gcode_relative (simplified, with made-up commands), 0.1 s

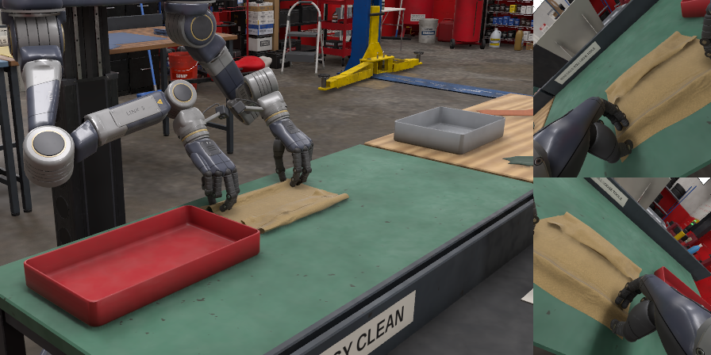R 428 -8 15, 0 0 -100, 100 0 0, 26, tips 15 23 125, 24 64 125, 6 64 125, -10 40 66, -21 39 59. L 423 215 15, 0 -1 -100, -100 0 0, 23, tips 15 -26 124, 24 -64 125, 6 -65 125, -10 -40 66, -22 -39 59. Base. Camera 1428 -901 520, -66 68 -32, 72 70 1

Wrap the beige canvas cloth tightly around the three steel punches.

T1 G91 G1 X1.8 Y-0.2 Z0.0 A0.0 B0.0 C0.0 S15.7
T1 M100 (index) 0.0 -1.6 0.0
T1 M100 (middle) 0.0 -1.6 0.0
T2 G91 G1 X1.4 Y0.3 Z0.0 A0.0 B0.0 C0.0 S15.2
T2 M100 (thumb) -0.1 -0.9 0.0
T2 M100 (index) 0.0 1.6 0.0
T2 M100 (middle) 0.0 1.5 0.0
